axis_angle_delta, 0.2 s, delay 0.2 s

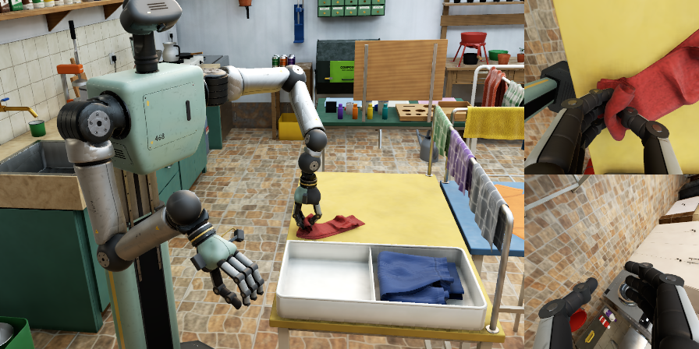R 579 -263 222, 66 0 -75, 75 0 66, 40, tips 0 -30 145, 23 28 147, 0 28 147, -23 28 147. L 323 412 31, -5 -1 -100, 95 31 -5, 6, tips 0 13 145, 23 -4 146, 0 -11 148, -23 -3 146. Base. Camera 1162 -954 869, -56 74 -37, 81 59 -4

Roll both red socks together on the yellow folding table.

right position: 0.0 0.0 0.0; rotation: 0.96 -0.28 0.00 0.1; gripper: 4.0; thumb: 0.0 0.0 0.0; index: 0.0 0.0 0.0; middle: 0.0 0.0 0.0; ring: 0.0 0.0 0.0
left position: 0.3 0.2 -0.2; rotation: 0.28 -0.96 0.02 4.0; gripper: 4.6; thumb: 0.0 2.0 -0.1; index: 0.0 -2.9 0.1; middle: 0.0 -2.1 -0.2; ring: 0.0 -2.9 0.0
base: 0.0 0.0 0.0
